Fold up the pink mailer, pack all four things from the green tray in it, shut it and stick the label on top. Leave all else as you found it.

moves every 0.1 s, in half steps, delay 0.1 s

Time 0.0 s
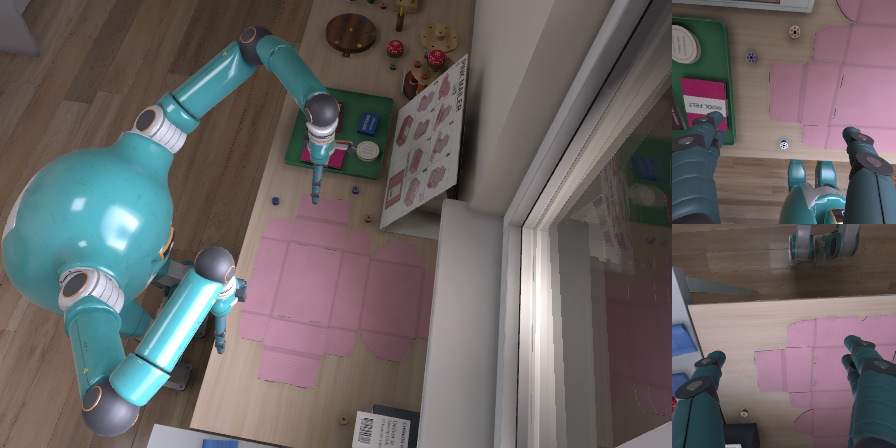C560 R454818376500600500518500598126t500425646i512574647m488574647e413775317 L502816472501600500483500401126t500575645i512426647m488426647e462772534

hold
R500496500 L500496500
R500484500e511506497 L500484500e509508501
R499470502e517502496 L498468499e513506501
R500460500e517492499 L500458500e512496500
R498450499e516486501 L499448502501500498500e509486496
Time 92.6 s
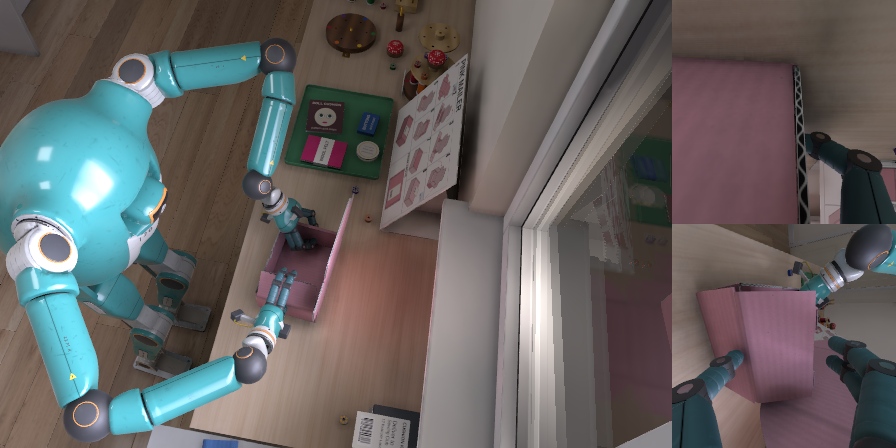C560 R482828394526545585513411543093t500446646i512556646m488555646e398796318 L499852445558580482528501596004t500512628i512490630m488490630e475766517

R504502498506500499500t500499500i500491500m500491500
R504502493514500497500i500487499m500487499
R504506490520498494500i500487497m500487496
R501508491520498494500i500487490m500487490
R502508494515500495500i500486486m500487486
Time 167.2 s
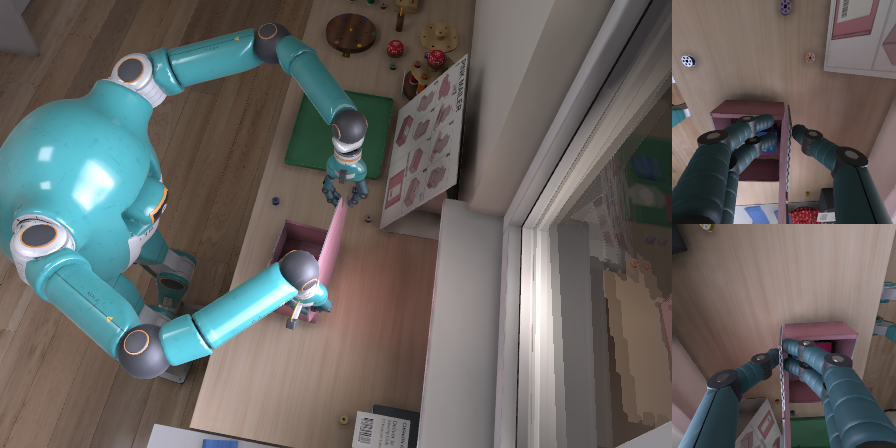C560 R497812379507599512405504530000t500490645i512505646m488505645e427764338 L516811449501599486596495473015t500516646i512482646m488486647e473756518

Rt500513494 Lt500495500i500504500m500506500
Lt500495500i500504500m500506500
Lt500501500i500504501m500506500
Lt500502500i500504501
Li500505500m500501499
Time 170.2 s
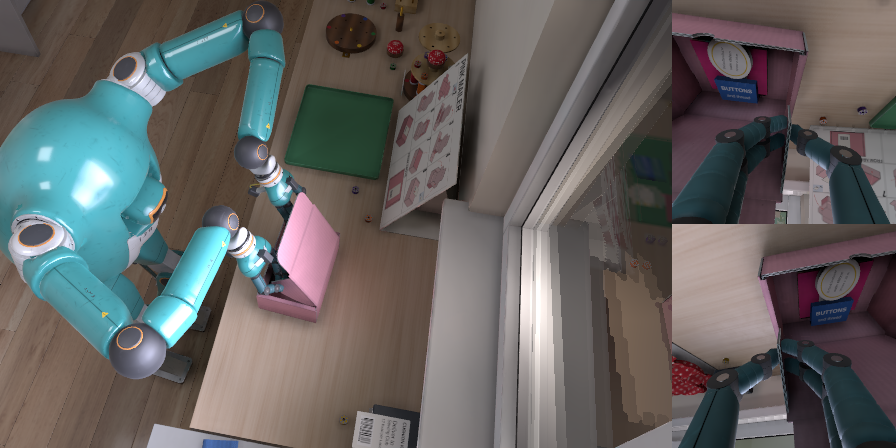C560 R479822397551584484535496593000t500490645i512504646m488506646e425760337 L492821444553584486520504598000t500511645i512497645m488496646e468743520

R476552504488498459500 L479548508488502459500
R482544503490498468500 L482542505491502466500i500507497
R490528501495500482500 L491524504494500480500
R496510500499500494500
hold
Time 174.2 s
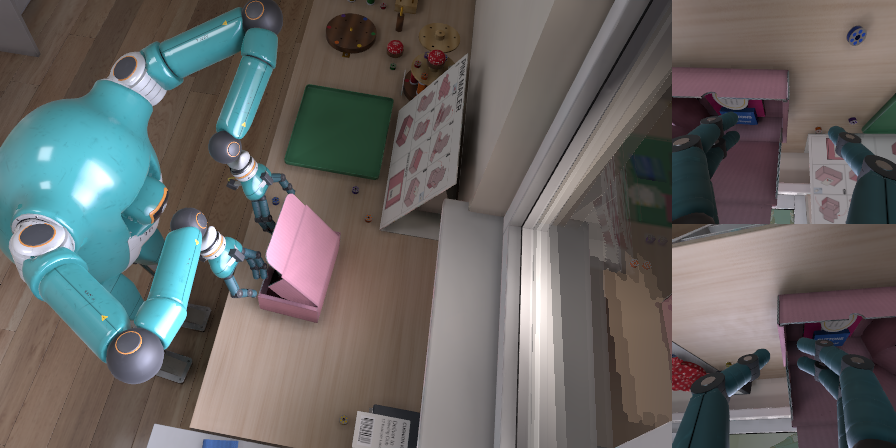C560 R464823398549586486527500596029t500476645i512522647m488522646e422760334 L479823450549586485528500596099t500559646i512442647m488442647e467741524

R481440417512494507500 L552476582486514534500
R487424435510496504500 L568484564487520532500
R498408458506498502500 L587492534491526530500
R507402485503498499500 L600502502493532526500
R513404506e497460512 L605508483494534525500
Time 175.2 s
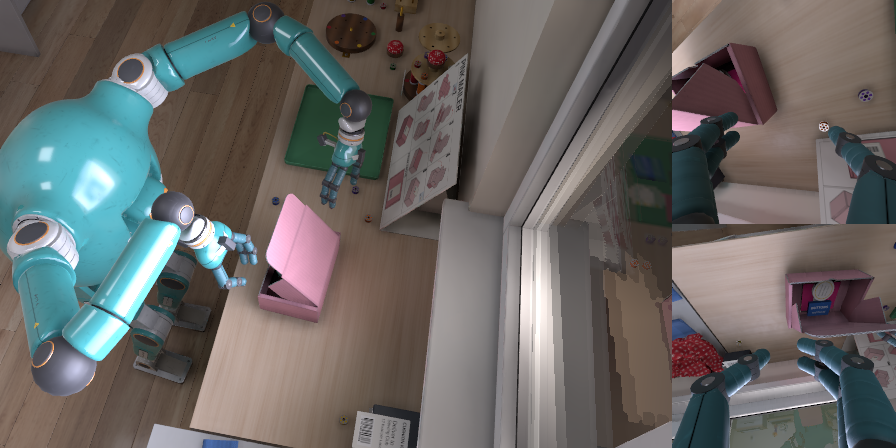C560 R464785390544590498523491597029t500476645i512522647m488522646e403743326 L517819460489593466556534575100t500559646i512442647m488442647e470756531

R533496606497502501500 L518512412486498526500
R532500610497502501500 L494512397483488527500
R531504612497500501500 L482514387483484527500
R530502602497500501500 L476514388485486524500
R522502578 L468514390489490517500
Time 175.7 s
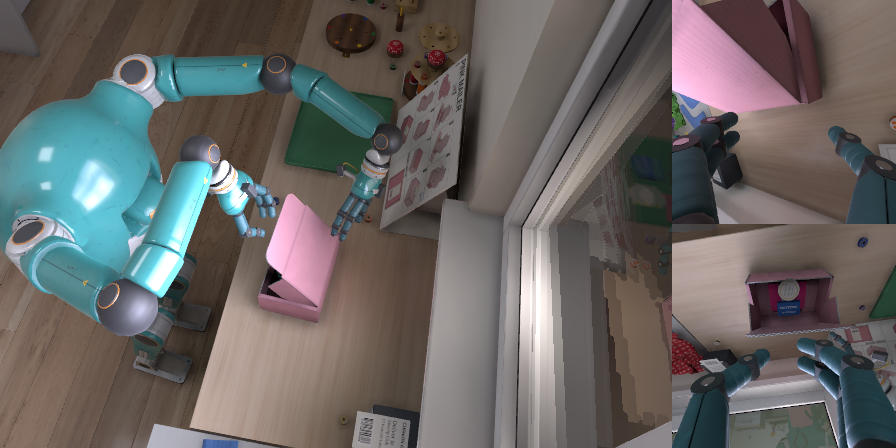C560 R474783420543590494525495597029t500476645i512522647m488522646e429737356 L519822432466580451541559569100t500559646i512442647m488442647e477772500

R513500551498500499500 L464514399494492510500
R506500520 L470512424498496503500
L479510451
L491504477
hold
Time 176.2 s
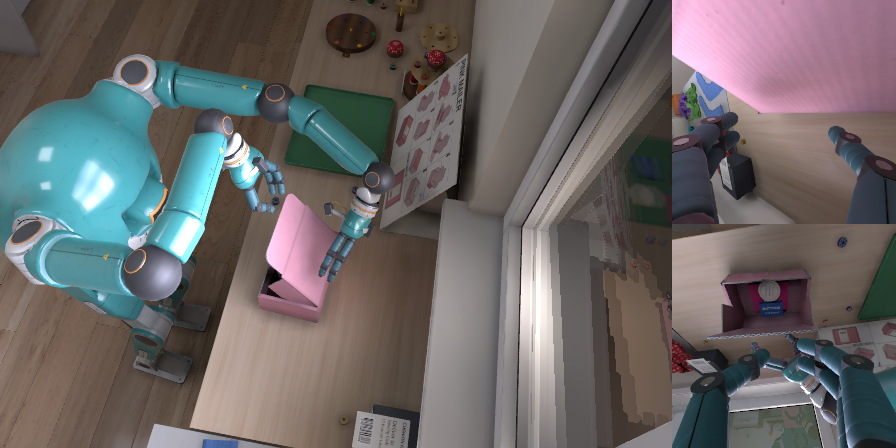C560 R477783429543590492525496597029t500476645i512522647m488522646e432737362 L512825412463576447534564569100t500559646i512442647m488442647e476776491

hold
hold
R500500500
Rt500502500i500498500
R500506500501500498500t500505500i500495500m500496501e497496498 L498504503499500497500
R500516500499498497500i500495500 L494508506499502494500
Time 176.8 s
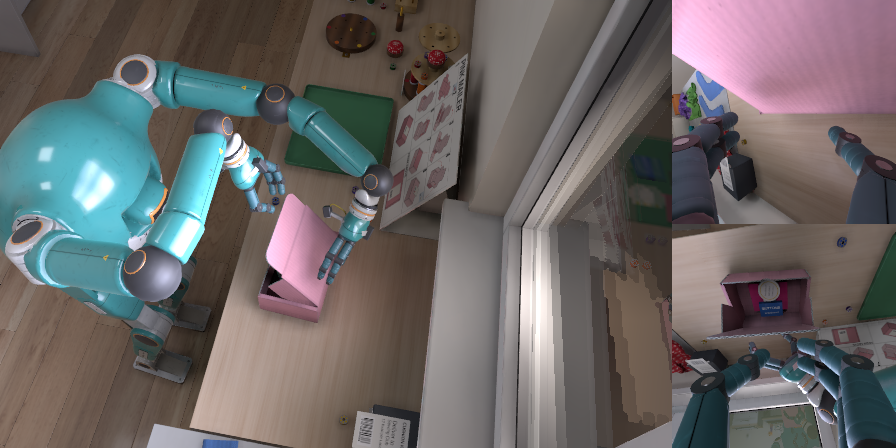C560 R477783429543590493525496597029t500476645i512522647m488522646e432737362 L511825411464576446534564568100t500559646i512442647m488442647e476776491

R501522498499498494500t500505500i500494500m500496500 L491510506498502492500
R499528497499496494500t500505500i500494500m500494500 L489512507496502491500
R505526496499498494500t500505500i500494500m500494500 L490510508495500492500
R509524496t500505500i500494500m500495500 L491506506494500498500
R512522496t500505500i500494500m500494500 L495506504494498501500
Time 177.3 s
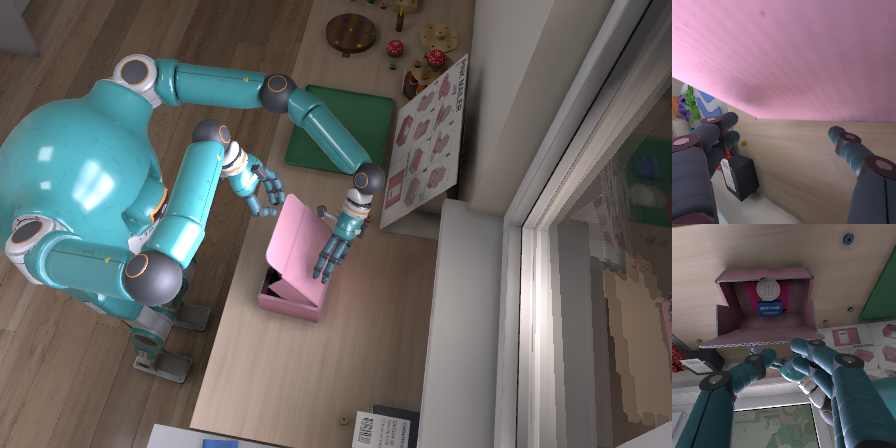C560 R477789429547588493523496597014t500484645i512514647m488516647e432738361 L509828413468577445539564566100t500559646i512442647m488442647e476775499

R514520497500498500500t500505500i500494500m500494500 L498506503495498504500
R511514497t500505500i500494500m500494500
Rt500505500i500495499m500494499
Rm500495500
Rt500501499m500498499
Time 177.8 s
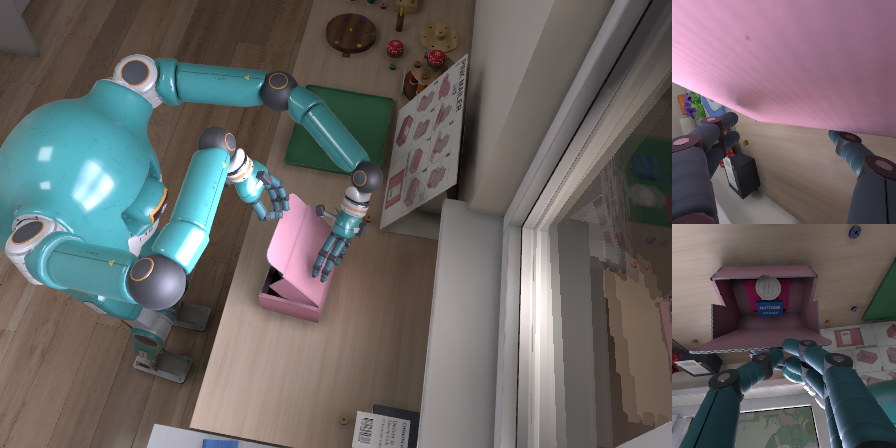C560 R479793428548588493522496597000t500491645i512506647m488508647e433741360 L508828414468575442538566565100t500559646i512442647m488442647e477777502

R494512501t500506497i500493498m500494498
R485524505t500514493i500487495m500489495
R477534507499500497500t500520489i500483491m500484492
R474542507499500494500 L497502501498502499500
R477550507497500489500 L497502501498504499500
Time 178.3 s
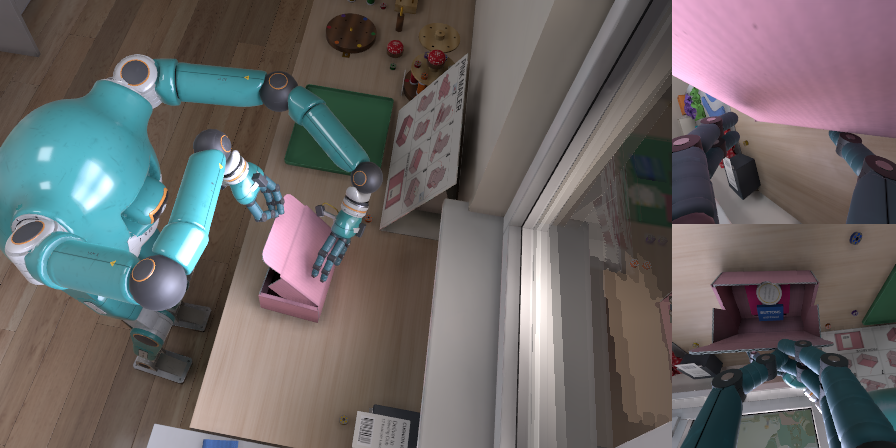C560 R476796429549587493522496597000t500497643i512501646m488502645e434742360 L508828414467575442538566565100t500559646i512442647m488442647e477777501

R481552504495502482500 L498500503498506499500
R486556503494502480500e515512521 L496502502498508499500t500499500e500496500
R493560500494500480500t500512494 L493502503498508499500
R501562498493500477500 L492502505498508499500
R505560496493502477500 L492502505498510499500t500498500
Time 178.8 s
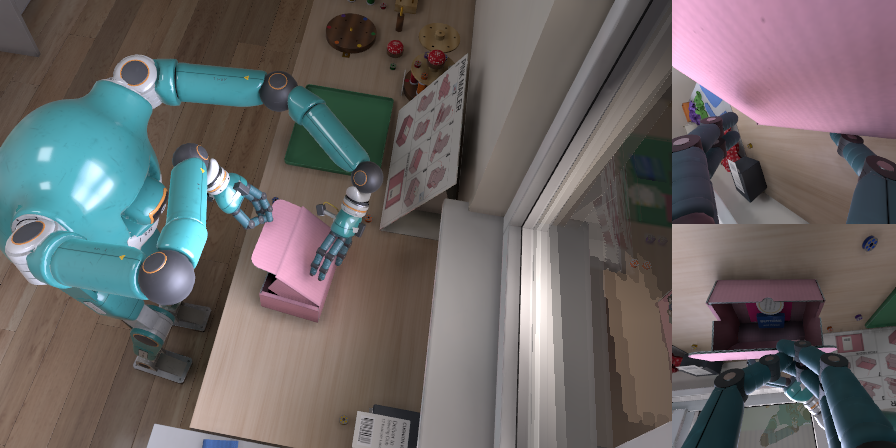C560 R470808431561579490521496598000t500501640i512500645m488502645e437745364 L508828414466574442544567560101t500560645i512442647m488442647e477777501

R509554496496502481500t500512493 L492502505499512497500
R514550497497500486500m500487493 L492502505499512497500
R518544497499500497500 L492502505499514497500
R521538497503500507500 L492502505499514494500
R517524496502500508500 L493502503499510497500
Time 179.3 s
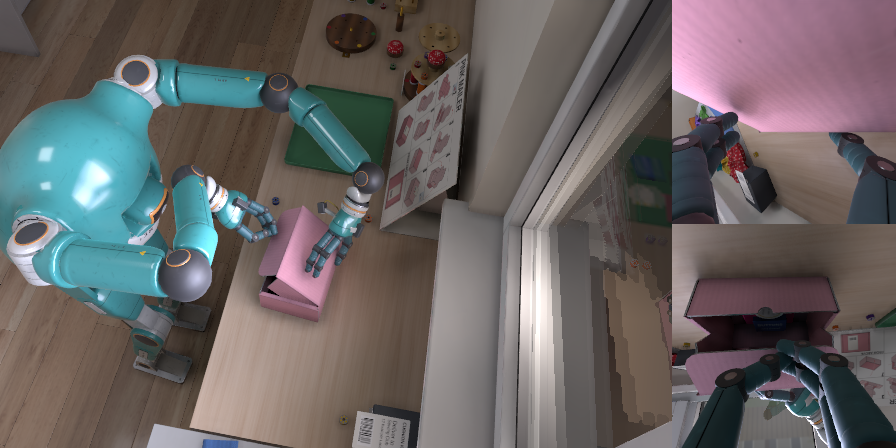C560 R473822430571569487521497598000t500501641i512500645m488501644e442754369 L506829415462575445553566554100t500559645i512442647m488442647e477778500

R508510498
R503504499
Lt500498501
hold
R503506499503502507500i500487493 L497504501505502496500
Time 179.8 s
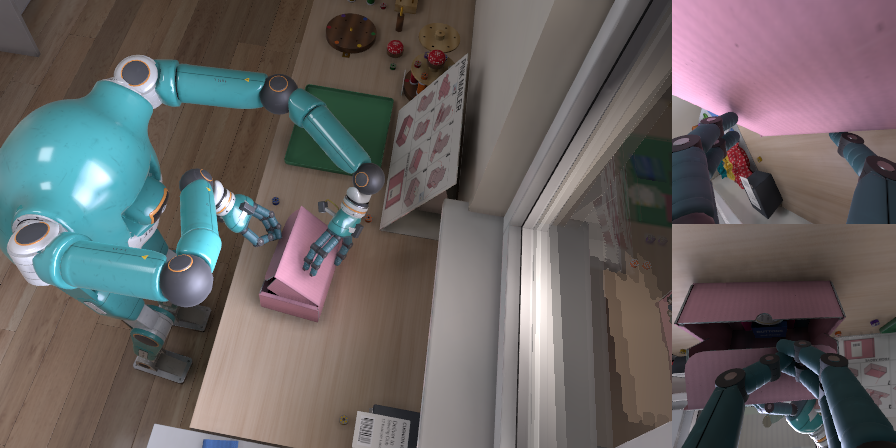C560 R475825430569572487521497598000t500501641i512500645m488500644e442756368 L506829415461575447557565551100t500559645i512442647m488442647e477778500

R503514499505504518500t500506496i500492496m500494497 L493506503507506488500
R503520499506504525500t500500499i500497499m500499500e497504486 L491506504507508485500
R503520499507502526500t500494502i500502501m500504502e495502485 L489508503505508484500
R502520501509502527500t500494502i500502501m500504502 L489508503506506483500
R502520501510500530500i500502501 L489510503505506482500
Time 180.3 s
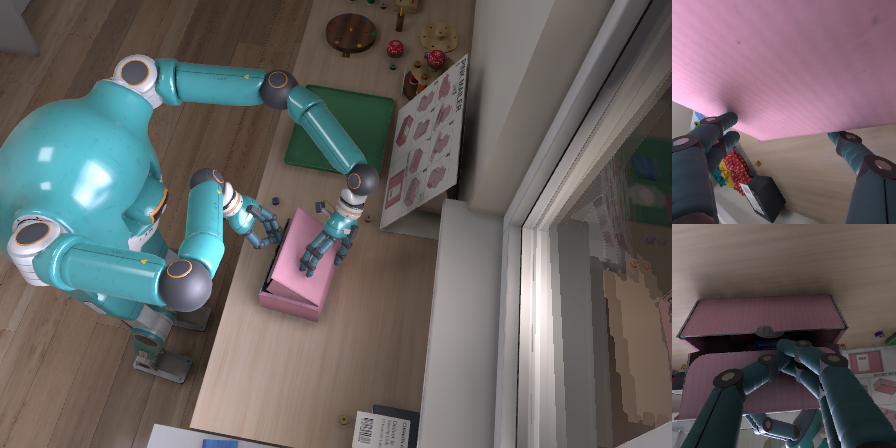C560 R475829430557582489524496597000t500498641i512501645m488501645e441757366 L505830416467581452566557550099t500558646i512441646m488442647e477775501

R499518502509500527500t500495502i500502501 L489510503506508480500t500500499e500476512
R496514502507500523500m500504502 L489512503508508479500
R496506502505500515500 L490510501509506486500t500501500i500502501
L494508501504504493500i500503501
hold
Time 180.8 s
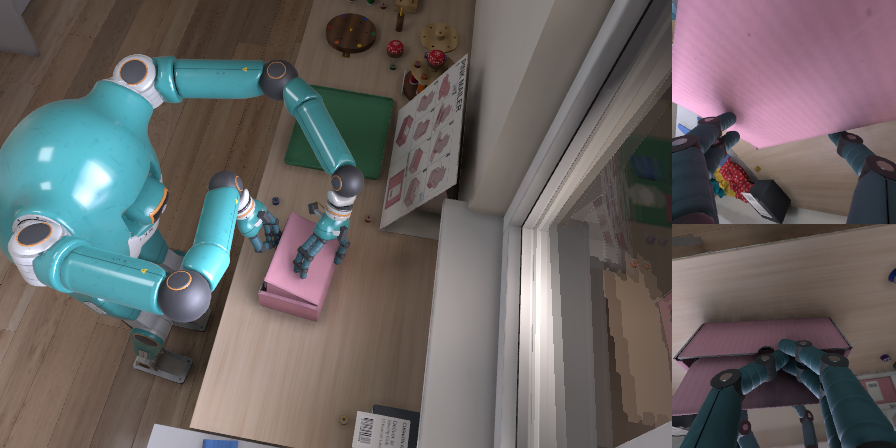C560 R473834430537593495526495597000t500496642i512502646m488503646e441760362 L503831416477588457576543549101t500559645i512441646m488442647e477770504

Ri500502501
Li500503501
R497494501t500496501 L494510501507506493500i500504501
R491490504i500502500 L492516502512514481500
R482484505 L490518501517514473500
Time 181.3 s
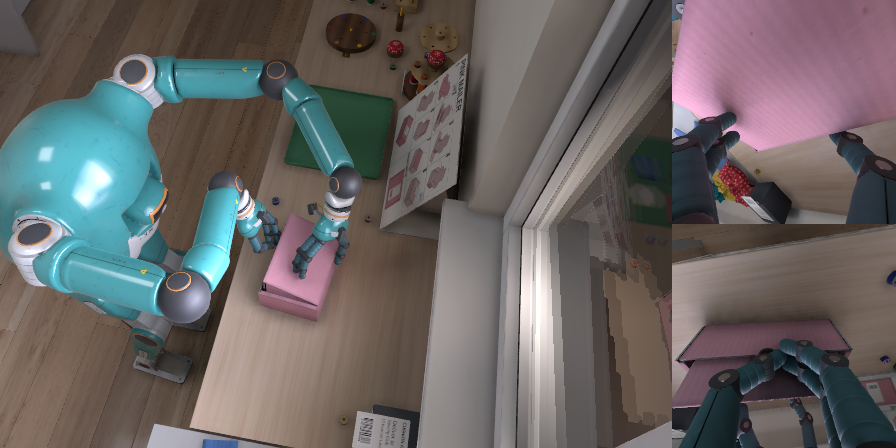C560 R472833430537593495526495597000t500493643i512503647m488505646e441760362 L503832416480589460579539547101t500559646i512441647m488442647e477769503

R476478508t500505498i500496498m500496498 L490518501518508471500
R477476507t500514493i500489494m500489494 L491516499517504473500i500505501
R482476505t500520490i500484492m500484492 L494516498515502476500
R491482504t500514493i500488494m500489494 L497512498509500482500i500504500
Rt500506498i500494498m500495498
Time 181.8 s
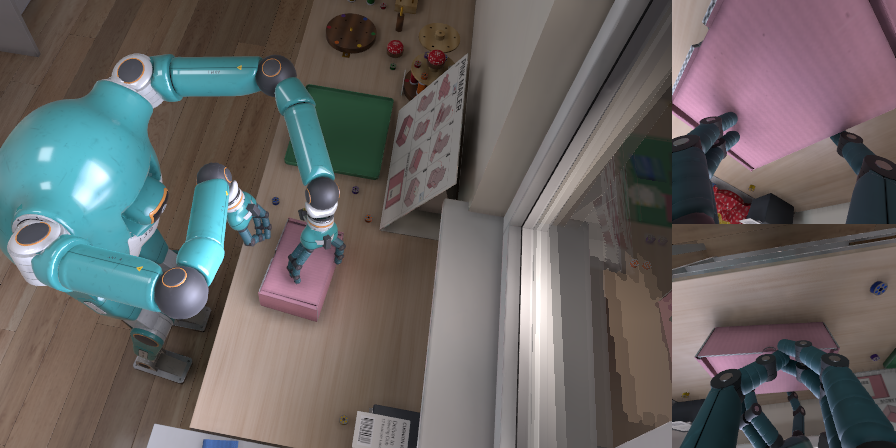C560 R467828432538593495526495597000t500498641i512501645m488502645e440757363 L501835416499596474587514547100t500559646i512442646m488442647e476762499

Rt500498501i500499500m500501500
R501500498t500495502i500502501m500503501
Li500508502m500501500
R498486496t500495501i500504500m500504501 L503500499i500509501m500505500e498488492
R495468492t500489502i500511501m500510501 L506482499i500508501
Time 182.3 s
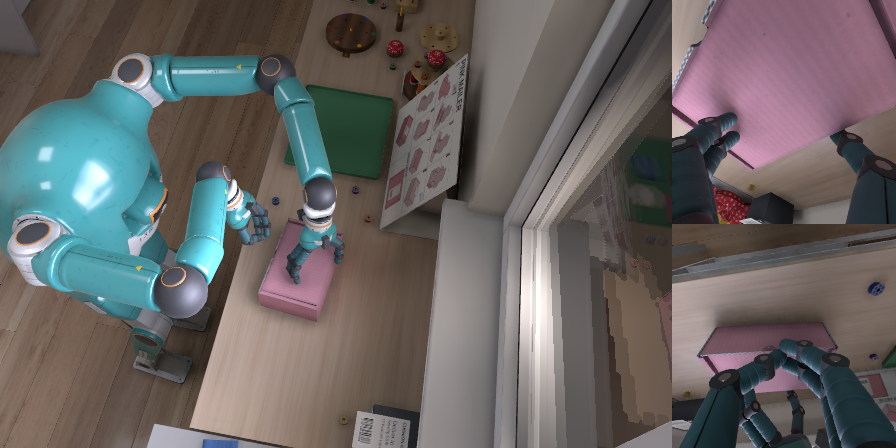C560 R467827432537593495526495597000t500494643i512503646m488505646e440756363 L501835416499596474587513547100t500560646i512442646m488442647e475762499

R497456482505506496500t500484502i500517501m500516501 L510460511503492499500m500505500
R500454469513514491500t500486502i500516501m500515501 L510444530501482506500i500506501m500505500
R508468458520524487500m500510500 L508446548500472512500i500506500m500505500
R518480450529534480500t500497500m500504500e459502429 L507454564498466515500m500505500e493472560
R522492446534538476500 L507460571498462518500i500505500m500505500e490474565
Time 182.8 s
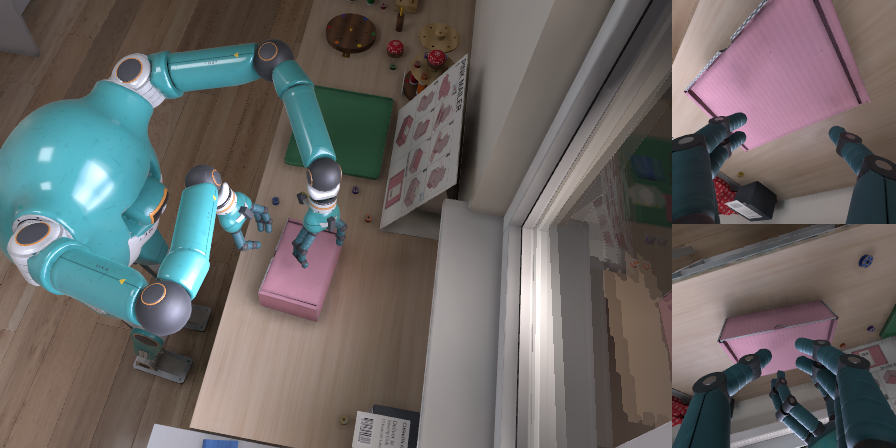C560 R468817424544590500537481591027t500477645i512521647m488521647e435752353 L503823424498597474578518560091t500559646i512453647m488450647e474755504

R522494446537540476500 L506460573497460519500i500505500m500505500e488478564
R521498445537540476500i500500499 L504468564498466518500i500505500m500505500
R522496446537540476500t500501500i500499499 L504472550499474513500i500505500m500505500
R522498446537542476500 L501486532501484510500i500505500m500505500
R522496446537542476500 Li500505500m500505500
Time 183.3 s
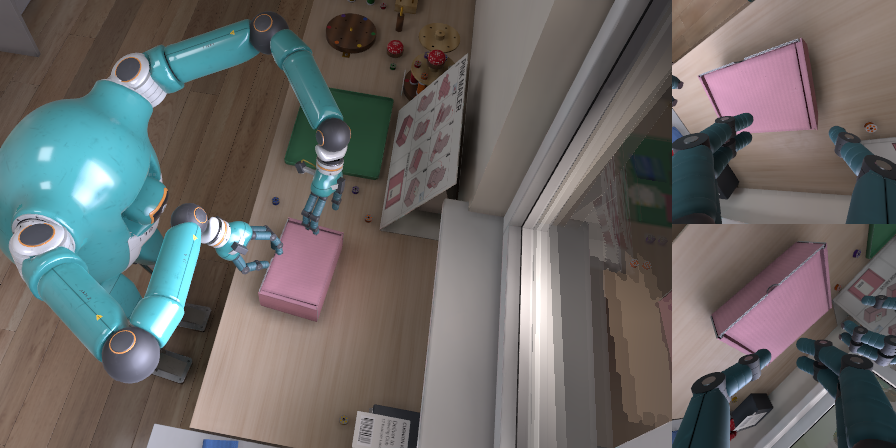C560 R474815410565575508558444560027t500477645i512521647m488521647e422759335 L504815440493595470553529580084t500559646i512459646m488457647e471750521

R522498446535540475500 Li500505500m500505500
R522498443535540475500 L500502500500500500500i500505500m500505500
R523496434532540475500 Li500505500m500505500
R523494422530538474500e450526466 Li500505500m500505500
R523494408525534475500e438516463 Li500505500m500505500
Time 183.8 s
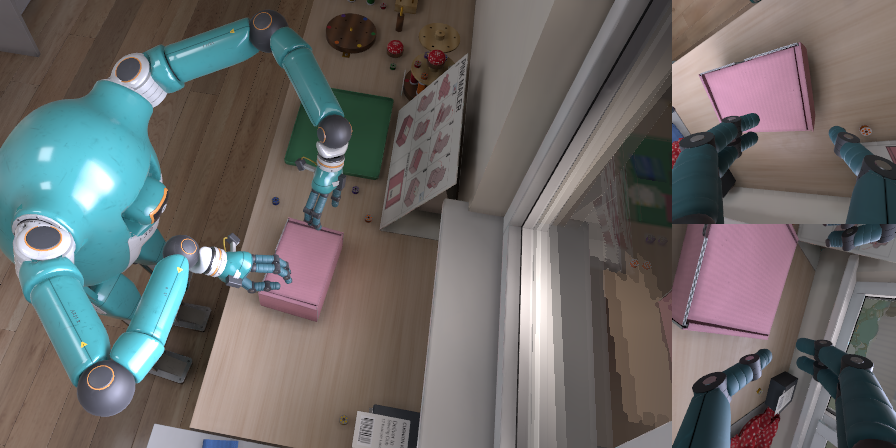C560 R480813393583556501555418515026t500478645i512521646m488521647e411769323 L504814441492595470552529580077t500559646i512466647m488464647e471750522

R522494391517530477500e426508460 Li500505500m500505500
R522496382510524480500e419500463 Li500505500m500505500
R524504380503518483500e424494471 Li500505500m500505500
R532512381500512488500 Li500505500m500505500
R543524387498508492500 Li500505500m500505500
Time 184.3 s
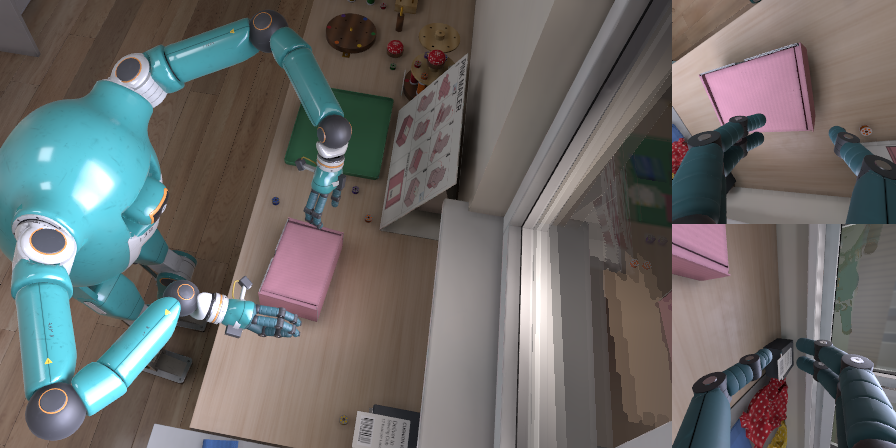C560 R487812363590541487540409494026t500478645i512521646m488521647e392770314 L504814441492595470552529580070t500559646i512473647m488471647e471750522

R552536395499506494500 Li500505500m500505500
R559544402 Li500505500m500505500
R561548406 Li500505500m500505500
R563550412e521524504 Li500505500m500505500
R552542429e525522506 Li500505500m500505500
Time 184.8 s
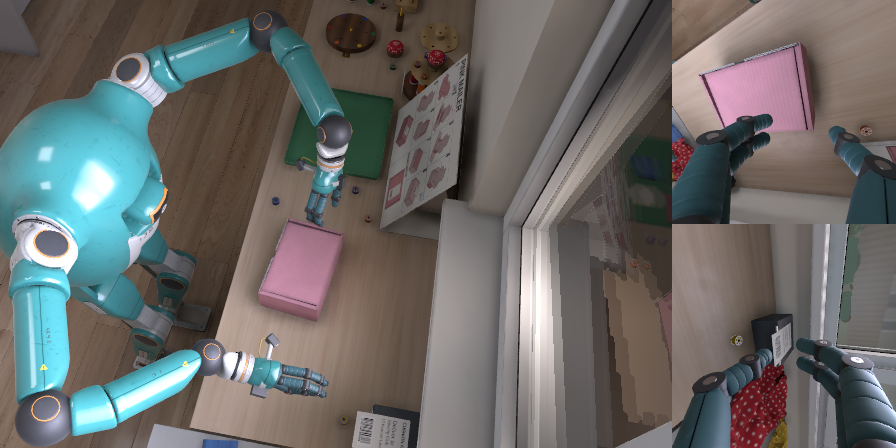C560 R502823335591538484537407494026t500478645i512521646m488521647e386774312 L504814441492595470552529580063t500559646i512480647m488478647e471750522

R537526452e520518506 Li500505500m500505500
R519512474e510510504 Li500505500m500505500
Re502506501 Li500505500m500505500
R502500501 Li500505500m500505500
Li500505500m500505500
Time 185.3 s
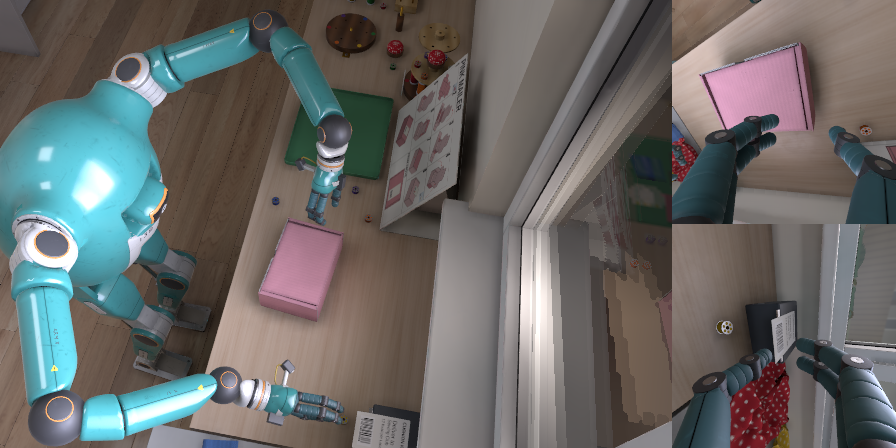C560 R508829326591538484537407494026t500478645i512521646m488521647e390778313 L504814441492595470552529580055t500559646i512488647m488486647e471750522

Li500505500m500505500
Li500505500m500505500
Li500505500m500505500
Lm500506500
Lt500489500i500502499m500502499
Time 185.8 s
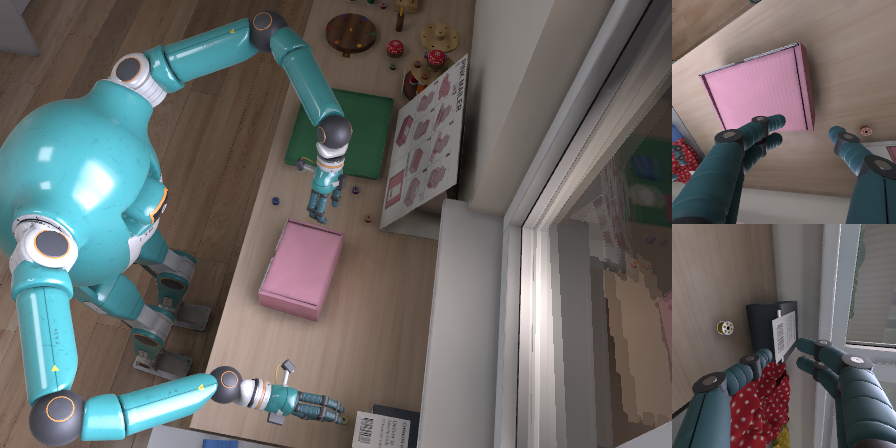C560 R508829326591538484537407494026t500478645i512521646m488521647e390778313 L504814441492595470552529580049t500559646i512494647m488492647e471750522

Lt500478500i500508496m500508496
Lt500489500i500501500m500502500
Lt500494499
Lt500496500
Lt500495500
Lt500495500
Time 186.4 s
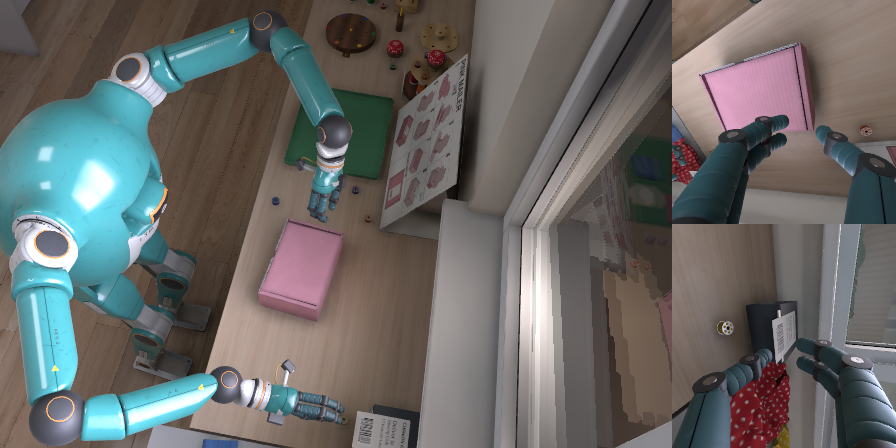C560 R508829326591538484537407494026t500478645i512521646m488521647e390778313 L504814441492595470552529580030t500543646i512497646m488496647e471750522

Lt500495500
Lt500495500
Lt500495500
Lt500495500
Lt500495500
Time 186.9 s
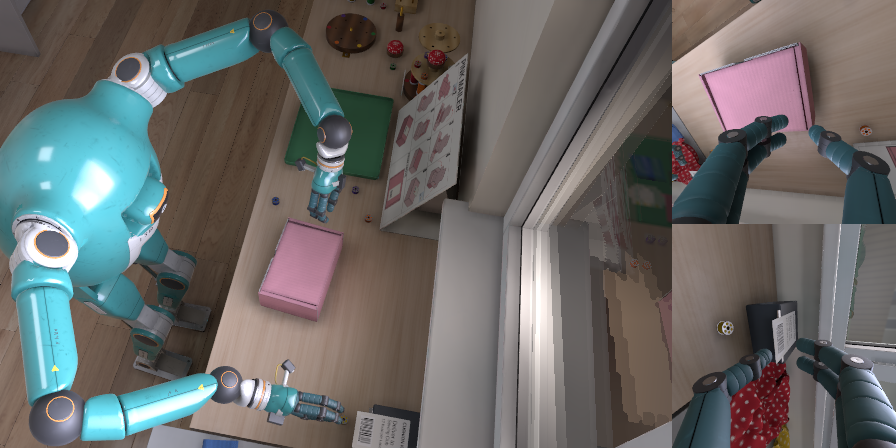C560 R508829326591538484537407494026t500478645i512521646m488521647e390778313 L504814441492595470552529580022t500536646i512497646m488496647e471750522

Lt500495500
Lt500494500
Lt500494500
Lt500494500
Lt500494500
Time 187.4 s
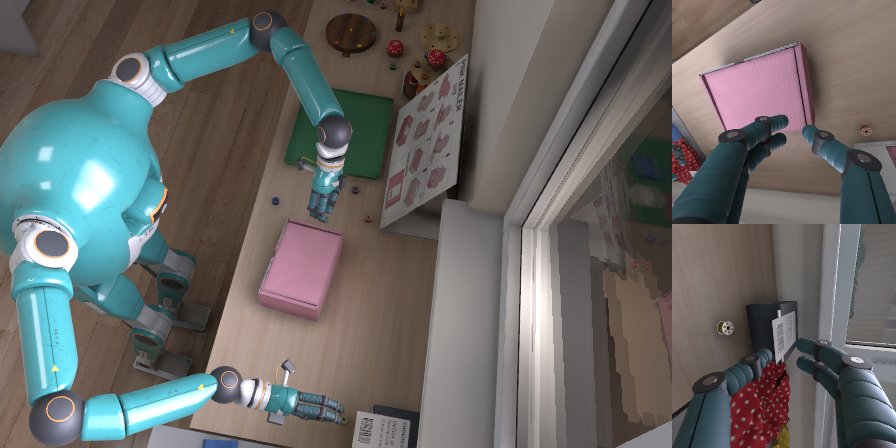C560 R508829326591538484537407494026t500478645i512521646m488521647e390778313 L504814441492595470552529580015t500528646i512497646m488496647e471750522

Lt500494500
Lt500494500
Lt500494500
Lt500494500
R501502498501500498500 Lt500494500
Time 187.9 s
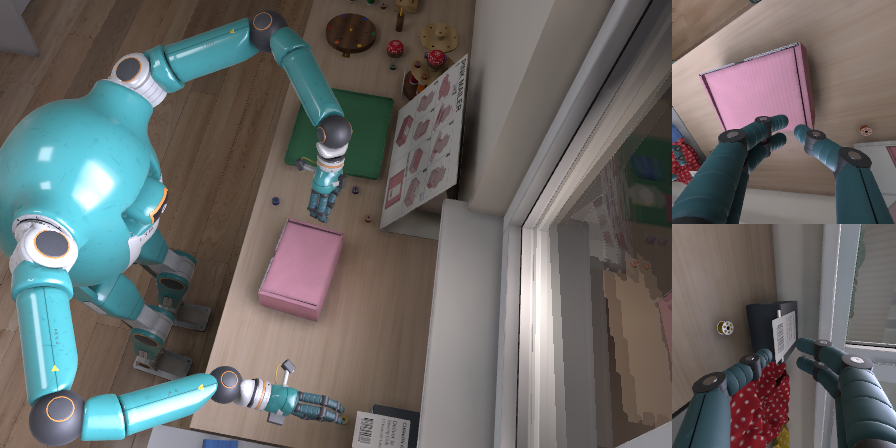C560 R508829326591538484537407494026t500478645i512521646m488521647e390778313 L504814441492595470552529580006t500519646i512497646m488496647e471750522

R508514495500500496500 Lt500494500
R516526489498502492500 Lt500494500
R527534487497502489500 Lt500494500
R534536484497500489500 Lt500494500
R535528486500500493500 Lt500495498i500503499m500504499
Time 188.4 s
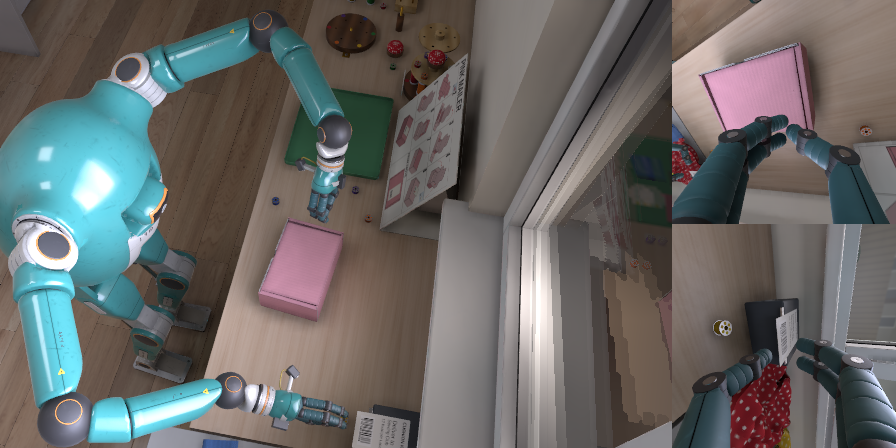C560 R512833324593533483532406494026t500478645i512521646m488521647e392785314 L504814441492595470552529580000t500510646i512497646m488496647e471750522

R532516490e525522513 Lt500487493i500509495m500510495
R529506495499500497500e526508512 Lt500484491i500513494m500513494
R527502495e522506509 L500500500t500486492i500511494m500511494
R515504498 Lt500494497i500505498m500505498
Lt500501500i500499500m500499500
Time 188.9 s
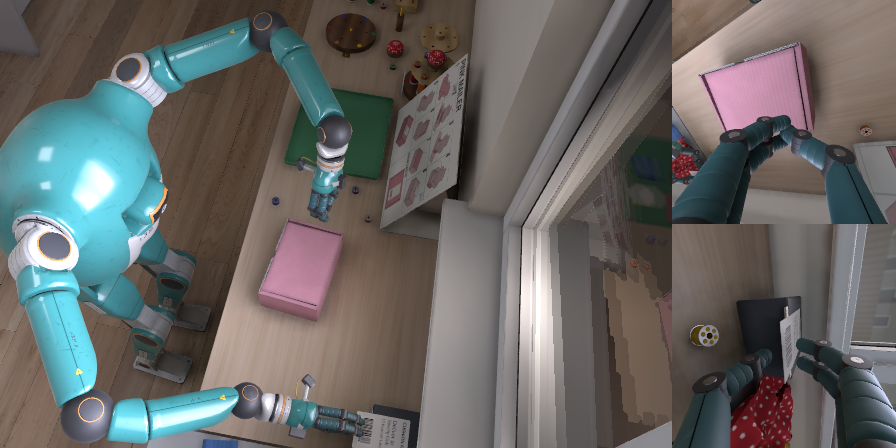C560 R520838321594529483529404495026t500478645i512521646m488521647e398792317 L504814441492595471552529580000t500504644i512499645m488499645e471750522

R500498500
hold
Rt500503500i500496500m500495500 L502500501500498500500
Rt500504500 L515500507500496500500
Ri500495500m500494499 L528500513500492500500i500501500m500501500
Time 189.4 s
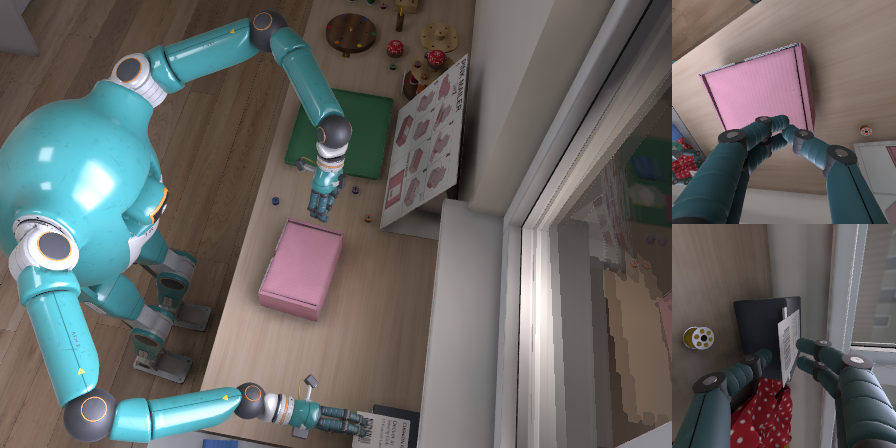C560 R521838321594529483529404495025t500479645i512521646m488521647e399792318 L504814441492595470551529581000t500506644i512497646m488497646e471750522

Rt500504500i500495500m500494499 L540502518500488500500
Rt500504500i500495500m500495500 L546500522500484500500e501502498
Rt500504500i500495500m500496500 L542500519500486500500e502498494
Rt500504500i500495500m500496500 L534500514500490500500e500500496
Rt500504500i500495500m500495500 L519502507500494500500e501504498
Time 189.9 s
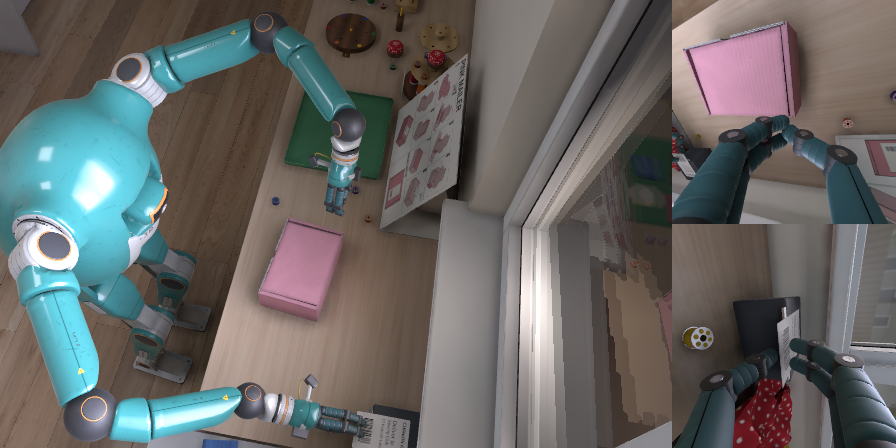C560 R521837321594529483529404495011t500485645i512513646m488513646e399792318 L514814446495595469542530586000t500506644i512498646m488498646e471751522

Rt500504500i500495500 Le501500498
Rt500504500i500495500m500496500
Rt500504500i500495500m500495500
Rt500504501i500499500m500499500
Rt500499500i500499500m500499500
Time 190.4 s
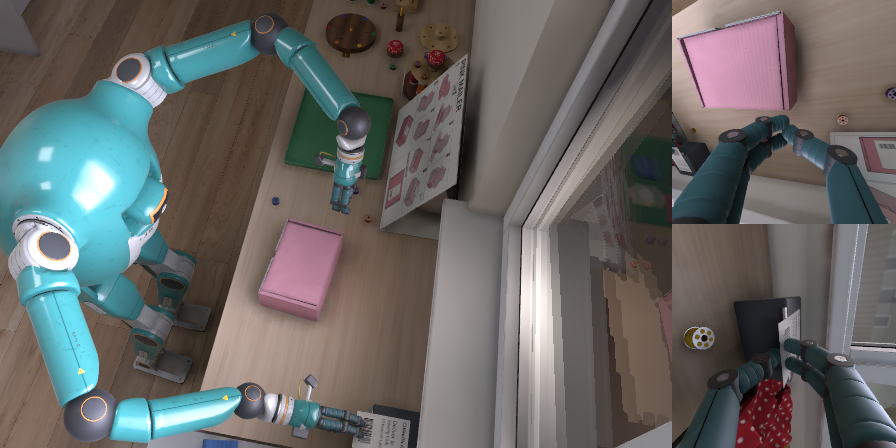C560 R521838321594529483529404495000t500490645i512507647m488508647e399792318 L516814447496595469540530587000t500506644i512498646m488498646e471752521

R496492500t500504498i500496498m500497498
R490480501t500507496i500493497m500493497
R486470503t500510495i500491496m500492496
R483464504i500493497
R476454504t500509495i500493497
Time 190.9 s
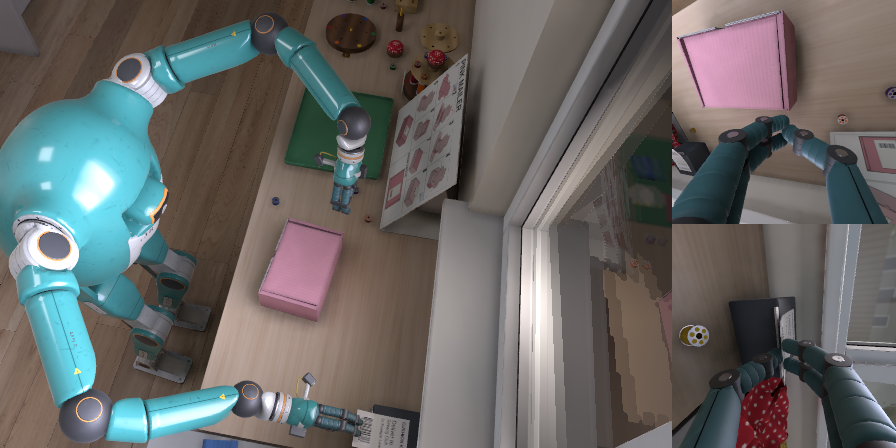C560 R520834322594529483529404495000t500492645i512505646m488505646e397789317 L516814447496595469540530587000t500506644i512498646m488498646e471752521

R473446505t500509496
R471444505m500494498
R471442508
R470444514500498500500
R470448529500496500500e475456494
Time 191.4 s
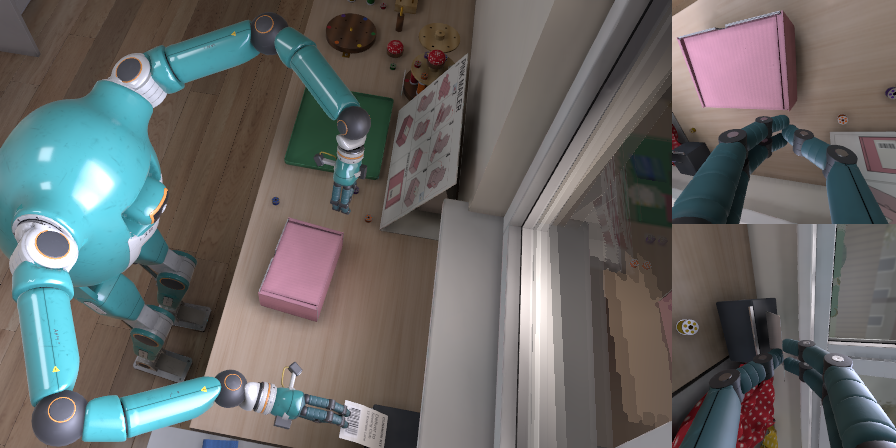C560 R511818324594529483529404495000t500492645i512505646m488505646e388776313 L516814447496595469540530587000t500506644i512498646m488498646e471752521

R475466562500492500500
R483484595500486500500
R487498615500482500500
R492502618500482500500e530508509
R491504620500482500500e537510512
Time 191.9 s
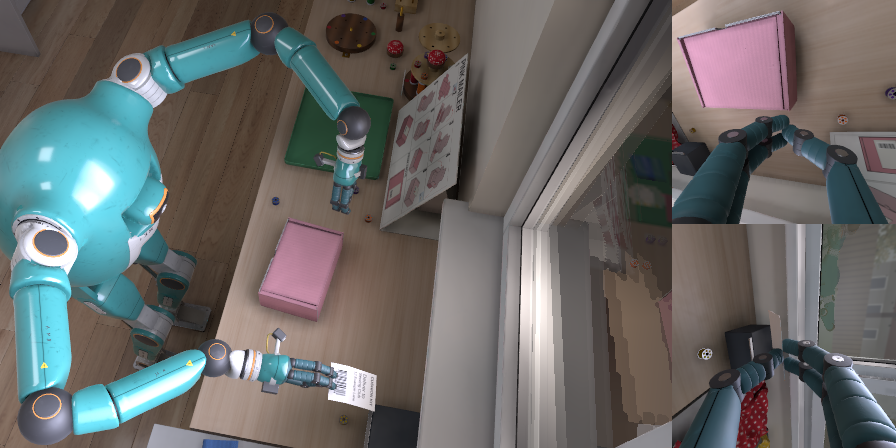C560 R506812343595529492529404498000t500492645i512505646m488505646e388773313 L516814447496595469540530587000t500506644i512498646m488498646e471752521

R492504622500480500500e543514515
R490510621499480502500
R493502621500482500500
R492506618500482500500
R492504613500482500500e558520532
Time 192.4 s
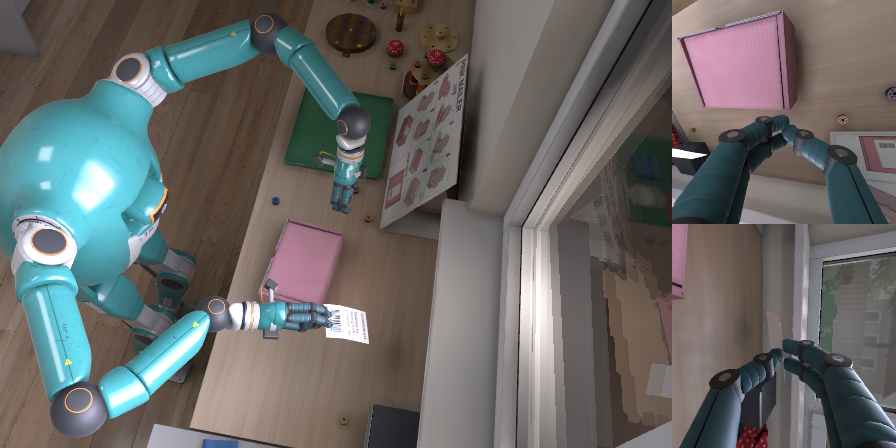C560 R504814375595529508529404503000t500492645i512505646m488505646e400778317 L516814447496595469540530587000t500506644i512498646m488498646e471751521

R494502588500486500500e547510527
R495502561500490500500
R496502528
hold
hold
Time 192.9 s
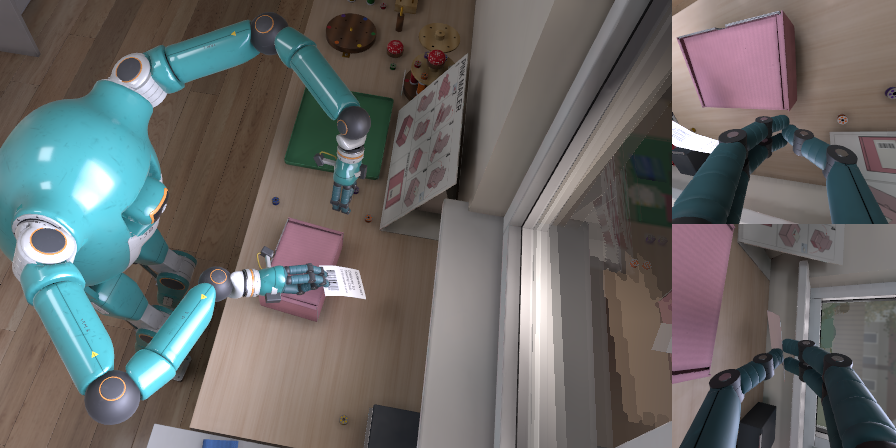C560 R502814396594529518529404506000t500492645i512505646m488505646e411782323 L516814447496595469540530587000t500506644i512498646m488498646e471751521

hold
hold
B499501499
R500500500 B493505490
B483513476
B473522462
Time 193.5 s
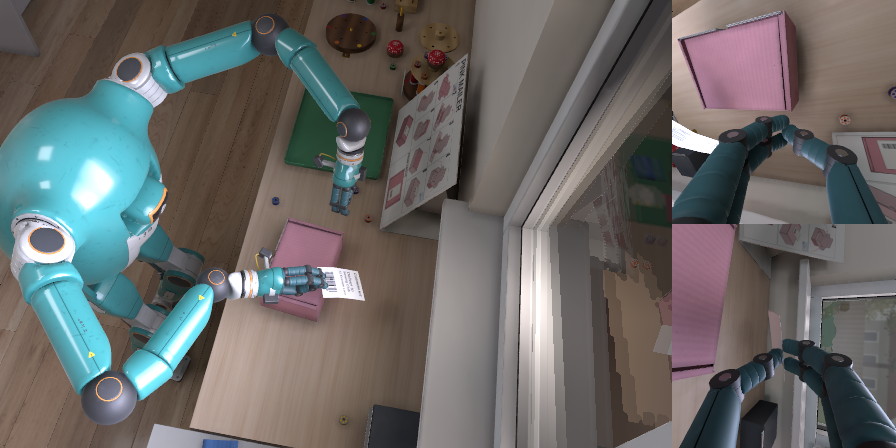C560 R500815395594530517529404505000t500492645i512505646m488505646e408782323 L515815445495595470542530586000t500506644i512498646m488498646e471751521

B470525457
B473522463
B483513477
hold
hold
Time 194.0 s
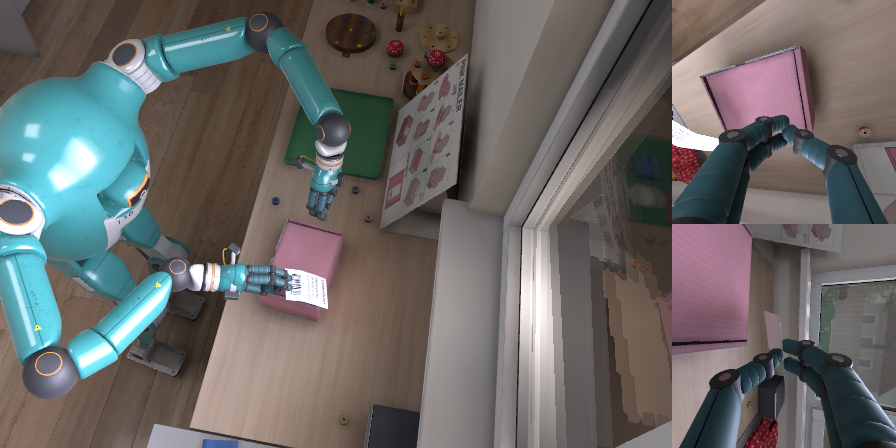C560 R482814393596529505529404502000t500492645i512505646m488505646e382782333 L503814441492595470552530580000t500506644i512498646m488498646e469751521

hold
hold
hold
hold
hold
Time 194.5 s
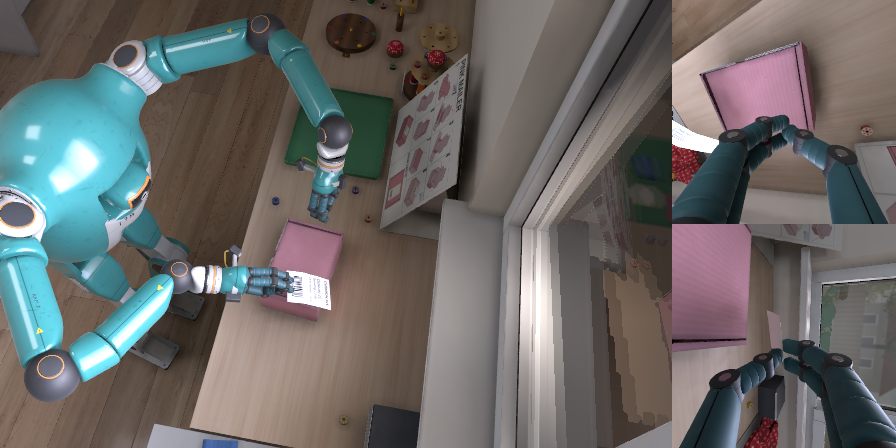C560 R483814393595529505529404502000t500492645i512505646m488505646e382782332 L504814441492595470552530580000t500506644i512498646m488498646e470751521

R499506523500510500500
R497508553500520500500
R494514584500532500500
R494516600500540500500e625560609
R494516593502538501500e612548615
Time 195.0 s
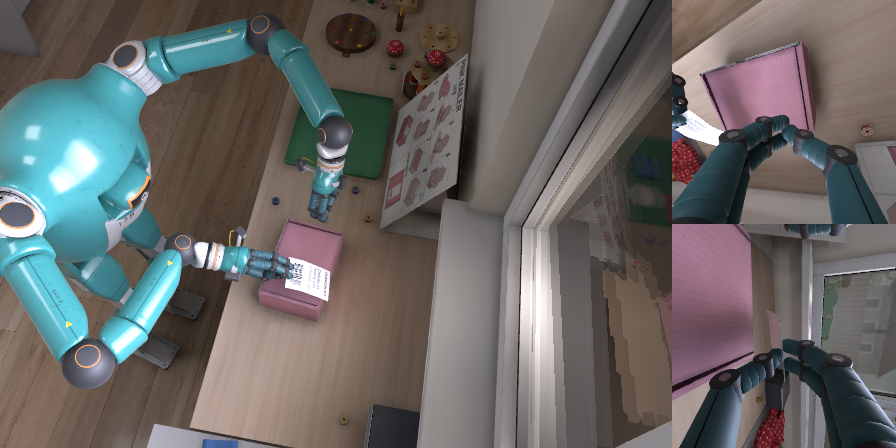C560 R482817405595529489529404497000t500492645i512505646m488505646e394789341 L504814440492595470552530580000t500506644i512498646m488498646e470751521

R494510570499528502500 L501500498
R494512539499516502500 L498504485497502501500
R496508514 L496506469494502501500
R497510501 L494512456493502500500
R498512499501500503500 L494514446492504502500
